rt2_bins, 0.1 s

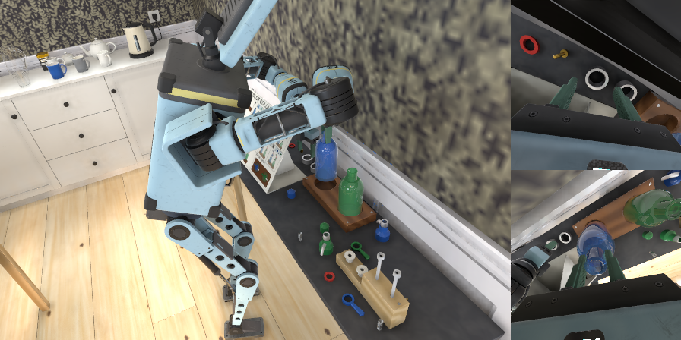R 433 9 249, 0 0 -100, 4 -100 0, 33. L 403 212 57, 0 1 -100, 53 -85 -1, 67. Base. Camera 141 -1027 941, 2 80 -61, 99 -11 -11

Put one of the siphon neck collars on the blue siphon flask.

0 128 128 126 128 128 128 255 128 128 128 128 128 128 101 128 128 128
